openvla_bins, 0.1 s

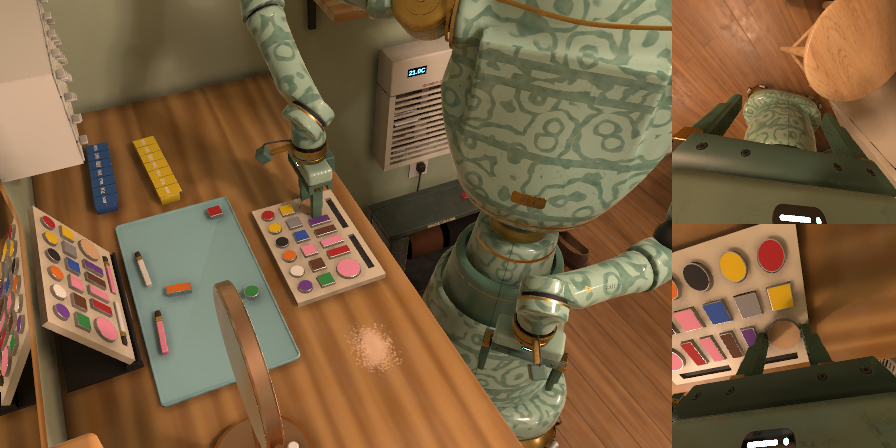R -50 -42 1222, -1 71 71, -40 -65 65, 47. L 324 267 1109, -1 71 70, -93 -26 25, 110. Base. Camera 1651, 1 -71 -70

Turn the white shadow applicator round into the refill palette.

126 126 124 128 126 126 109 128 128 128 128 128 128 255 128 128 128
